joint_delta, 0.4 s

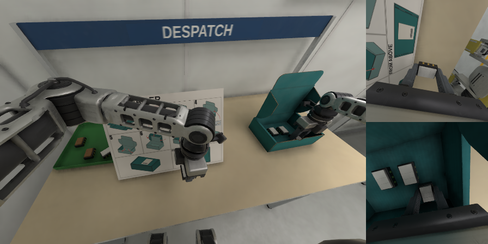R joints 70 65 -89 51 94 -71 -22, 446 -571 841, 0 0 -100, 12 -99 0, 33. L joints 83 6 -97 110 84 -90 23, 284 -28 917, -2 10 -99, -99 -13 1, 45. Torso joints 436. Base. Head -3 46. Camera 121 -5 1310, 70 -4 -72, -6 -100 0

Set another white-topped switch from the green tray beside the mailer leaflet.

R500499500500500498501512 L437295473245464528459487 E500500
